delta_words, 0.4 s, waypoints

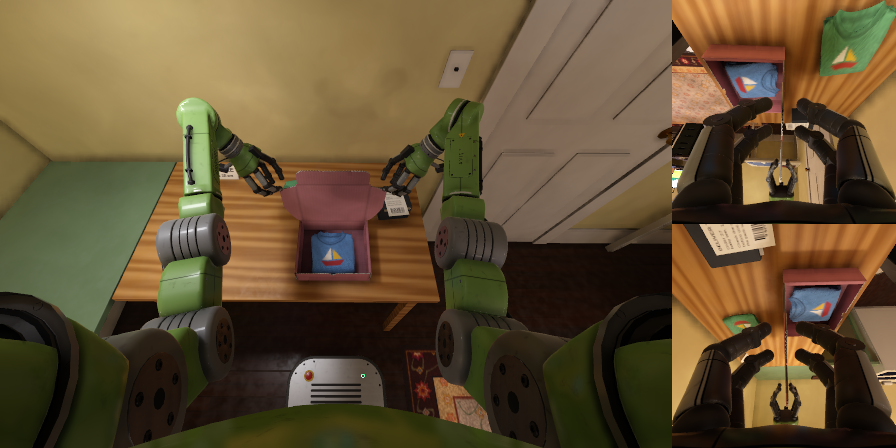R 163 576 507, -50 87 -1, 1 -1 -100, 26, tips 18 -21 147, 18 21 147, -18 21 147, -18 -21 146. L -184 577 508, 50 86 -1, 0 1 100, 26, tips 18 21 147, 18 -21 147, -18 -21 147, -18 21 147. Base. Head 0 57. Camera 840, 0 84 54, 100 0 0

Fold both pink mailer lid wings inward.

R left 1 up 1 near 4 tipaway 0t500500500i500501500m500500500r500500500 L right 1 near 5 tipaway 1 close 1i500500500m500500500r500500500 B500500500 E500500
